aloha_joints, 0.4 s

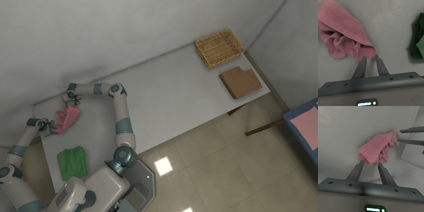R joints 77 40 -91 77 94 -54 -124, 754 -217 105, 22 39 -89, 34 83 44, 57. L joints 82 7 -107 61 94 -69 -59, 705 7 50, -2 -4 -100, -92 40 0, 34. Torso joints 774. Base. Camera -84 -289 1519, 20 -27 -94, -75 -66 3
[1.437, 0.122, -1.868, 1.067, 1.641, -1.204, -1.034, 0.27, 1.348, 0.699, -1.596, 1.341, 1.647, -0.944, -2.166, 0.45, 0.774, 0.000, 0.000, 0.000]

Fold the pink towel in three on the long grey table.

[1.415, 0.099, -1.887, 1.038, 1.611, -1.196, -1.025, 0.27, 1.169, 0.769, -1.417, 1.273, 1.894, -0.837, -2.498, 0.45, 0.774, 0.000, 0.000, 0.000]
